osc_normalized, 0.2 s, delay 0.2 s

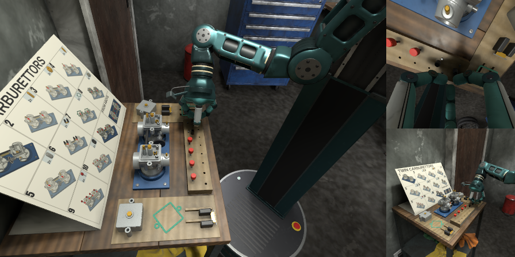R 281 -285 52, 0 0 -100, -73 -69 0, 13, tips 0 -15 136, 12 7 136, -12 7 136. Base. Camera 657 40 520, -52 -46 -72, -72 69 8

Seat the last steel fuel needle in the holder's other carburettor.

[-0.010, -0.001, -0.003, 0.000, 0.000, 0.000, 0.81, 0.000, 0.000, 0.000, 0.000, 0.000, 0.000, 0.000, 0.000, 0.000, 0.000, 0.000, 0.000]
